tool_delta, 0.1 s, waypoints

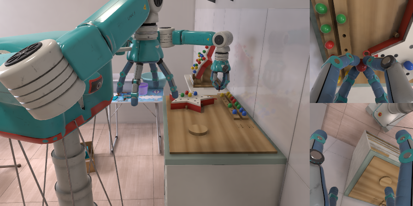R -24 189 579, 0 100 0, 33 0 94, 126, tips 0 -73 123, 72 0 123, 0 72 123, -72 0 123. L 288 340 1087, 0 100 0, -73 0 -68, 12, tips 0 12 122, 13 0 122, 0 -13 122, -13 0 122. Base. Camera 436, -1 36 93, 100 2 0

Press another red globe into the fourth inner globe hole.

R500501500500500499500 L460558495499500528488t500489494i483500490m500518490r518500489 B501500500
